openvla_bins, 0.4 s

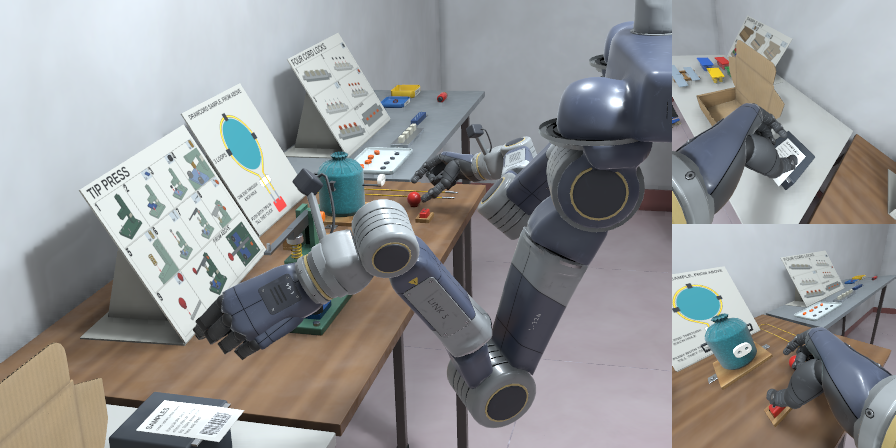R 185 -79 2149, -77 61 20, -20 -53 83, 42, tips 15 8 124, 15 86 126, 6 44 74, -10 40 66, -22 39 59. L -139 121 1194, -51 42 75, 72 -27 64, 19, tips 15 -23 125, 15 -71 125, 6 -44 74, -10 -40 66, -22 -39 60. Base. Camera 714, -6 -94 -33

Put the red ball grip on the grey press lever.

142 124 169 93 163 134 111 128 128 128 128 128 128 128 128 128 128 128 128 128 128 128 128 128 128 128 128 128 50 128 128 128 128 128 128 128 128 128 128 128 128 128 128 128 128 128 128
